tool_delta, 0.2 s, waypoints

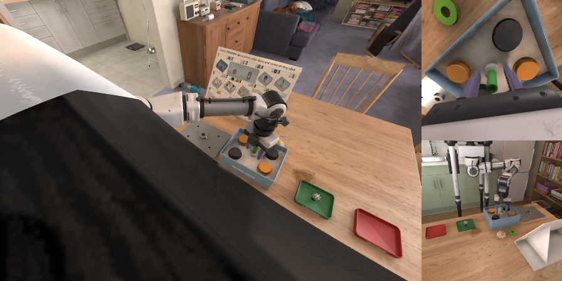R 172 507 357, 0 100 0, 56 0 -83, 51. Base. Camera 589, 0 78 63, 100 0 0

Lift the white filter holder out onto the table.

R500500507500500500500 B500500500
